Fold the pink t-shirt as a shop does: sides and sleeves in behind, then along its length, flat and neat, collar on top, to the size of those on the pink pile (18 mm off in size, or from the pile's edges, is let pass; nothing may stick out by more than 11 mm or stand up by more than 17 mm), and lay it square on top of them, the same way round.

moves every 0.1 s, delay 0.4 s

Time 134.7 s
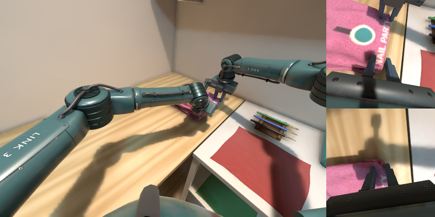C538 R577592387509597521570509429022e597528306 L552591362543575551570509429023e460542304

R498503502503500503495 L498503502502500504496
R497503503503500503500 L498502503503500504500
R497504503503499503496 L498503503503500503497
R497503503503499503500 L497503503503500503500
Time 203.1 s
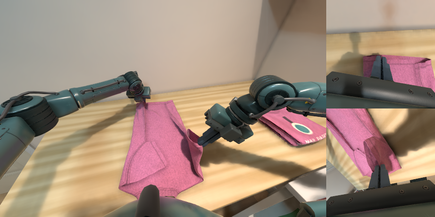C538 R531579306451587504585548479003e626529274 L471596391503581558600500495002e421547302

L508499499
L511500499501500500500
L511500500502500500500
L512501499
L511502499
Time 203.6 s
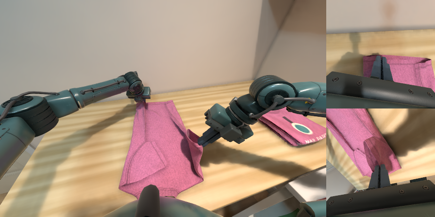C538 R531579306452587504585548478003e627529274 L472596391503581559600500495002e421548302

L509504500501500500500
L507505500502500500500
L504503500
L502501500
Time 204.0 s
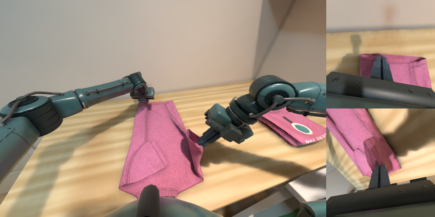C538 R531579306452587504585548478003e626529274 L477596391503580560600500495002e424548303

hold
hold
L503502501
L507503502500500500510
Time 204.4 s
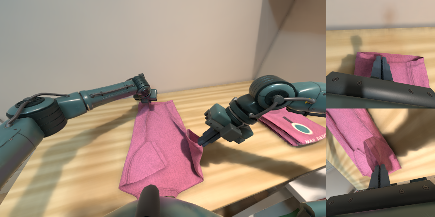C538 R531579306452587504585548478003e626529274 L480598391503579562600500495002e426549303

L508502501500501500507
L506501500500501500509
L504501500
L505501500500500500507
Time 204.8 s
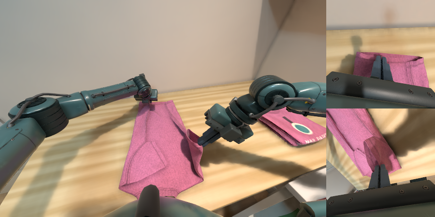C538 R531579306452587504585548479003e627529274 L481598391503579562600500495004e426549303

L510501500
L516501500
L521500500
L523498498499499500503
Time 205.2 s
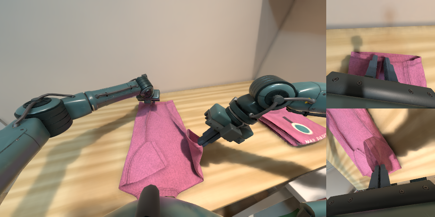C538 R531579306452587504585548478003e626529274 L483599391504579562600500494022e429550304

L517491493498498500500e514491503
L510484488497497500500
L506480483497497501500
L505480480496497500500
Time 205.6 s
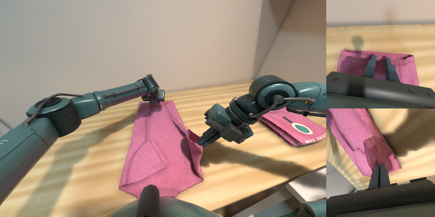C538 R531579306452587504585548478003e626529274 L490599391504579562600500494026e434550304

L502484478495496500500
L501489477494495500503
L501492476494495500500
L500492475494495499500
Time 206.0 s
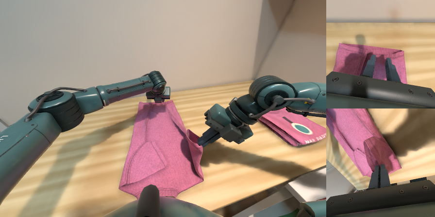C538 R531579306452587504585548478003e626529274 L495592385501581558600500498026e437546305

L499493473494495499500
L499494472494495499500e493492500
L499495471493494500500
L499495470493494500503
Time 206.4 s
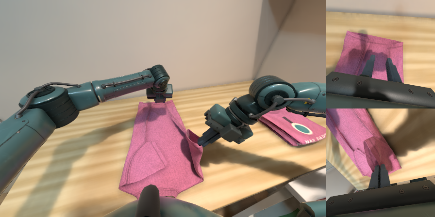C538 R531579306452587504585548478003e626529274 L496588375497586552600500506029e435543305

L500496470494495499500
L499497470494495499500
L499498470493495500500
L500498471493495500500
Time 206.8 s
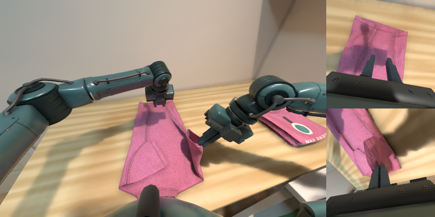C538 R531579306452587504585548478003e626529274 L495585363494590543599499514029e432540305

L501499472494495499500
L502500472495495499500
L502501471495496499500e498500500
L502502470495496499500
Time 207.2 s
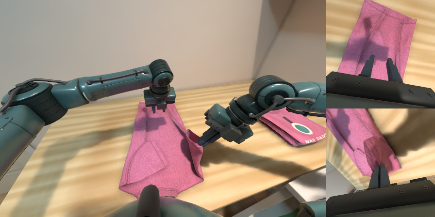C538 R531579306452587504585548478003e626529274 L495583350493594535598500521032e430540304

L501504470495496499500
L502507470495496499500
L502508470495496498500
L502509471496496498500
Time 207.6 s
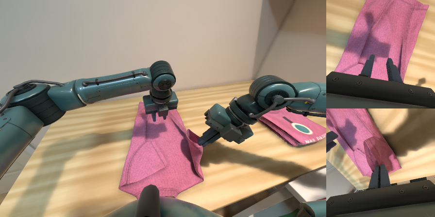C538 R531579306452587504585548478003e626529274 L496584338492596527596500528032e429541304

L502510472496496499500e499499500
Re500496499 L502511473495496499500e498493499
L501510477495496499500e499497500
Re500497500 L501511480496497498500
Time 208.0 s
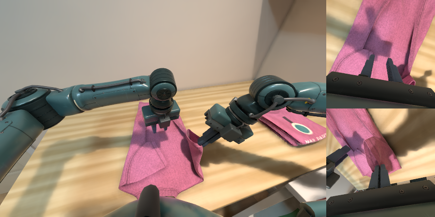C538 R531579306452587504585548478003e626529274 L497586325493598521594499534032e427544304

L501512484497497499500
L502510488497497499500
L501512490497497499500
L501512493497497499500
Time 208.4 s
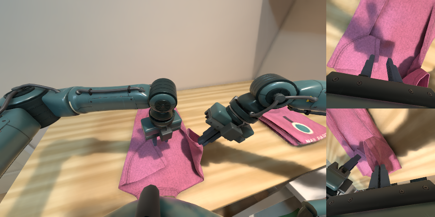C538 R531577306452587504585548479003e626527274 L498590314494599514592500539032e427541304

L500511495498498499500
L500510496498499499500
L500506498
hold
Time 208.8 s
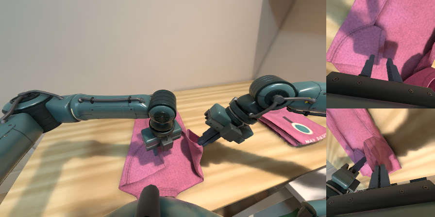C538 R531579306452587504585548479003e626528274 L498596309495599510590500543032e426546303

L500500500
hold
hold
L501503500500499500500
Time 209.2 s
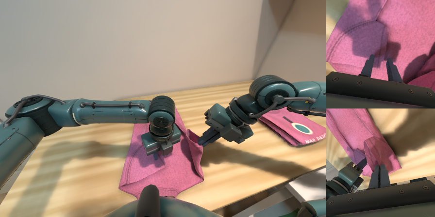C538 R531579306452587504585548478003e626528274 L498599308496600508589500545032e426549303

L501506500
L501507500
L500507500
L500505500
L500502500500500500496
L499500500
L498500499500500500495
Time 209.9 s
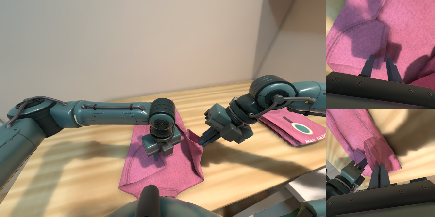C538 R531579306452587504585548478003e626528274 L499601308496600508589500545032e426550303

L498500499
L498500499500500500494
L498500499
L498500499500500500496
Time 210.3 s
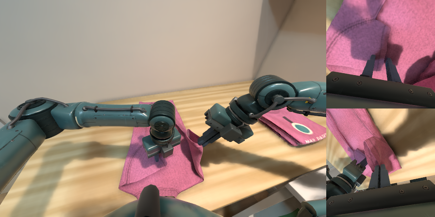C538 R531579306452587504585548478003e626528274 L499603308496600508589500545028e426550303

L498500498
L497500498500500500496
hold
L498500500500500500497
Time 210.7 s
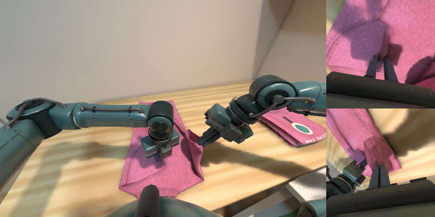C538 R531579306452587504585548479003e626528274 L498603307496600508589500545018e425551303

L498500499
L497500499500500500495
L497500499
L498500499
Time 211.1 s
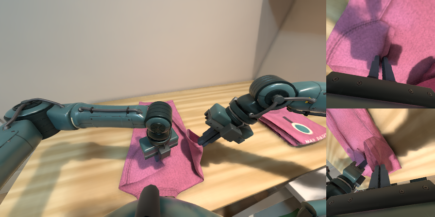C538 R531579306452587504585548479003e626528274 L497603307496600508589500545009e424551302

hold
hold
hold
hold
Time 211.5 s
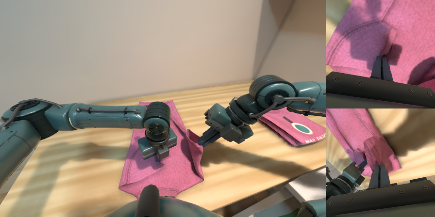C538 R531579306452587504585548479003e626528274 L496603306496600508589500545002e423551302

hold
R502501500500500501500 L500496500500499500500
R504501501 L500492500
R506501501500501502500 L501490501
R507501501500501502500 L502489502500499500500
R507502501500500502500 L503490503
R507502501500500502500 L505491503500498500500
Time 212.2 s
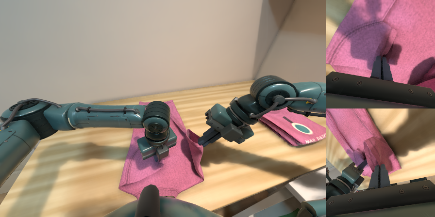C538 R531579306451587504585549479003e627528274 L495602306496600508589500546002e423550302

R507502501500500502500 L508493505
R506502501500500502500 L511494506500498501500
R506502501499500502500 L512497506500498500500
R506502501499500502500 L512499505501498500500
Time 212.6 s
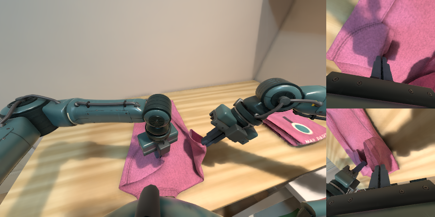C538 R534579307449586504583551478003e629531270 L496597307496600508588500547002e423548303

R505503501 L511502505501498500500
R504503501500500501500 L510505504
R503502501500500501500 L508507504500499499500
R503501501 L506506503
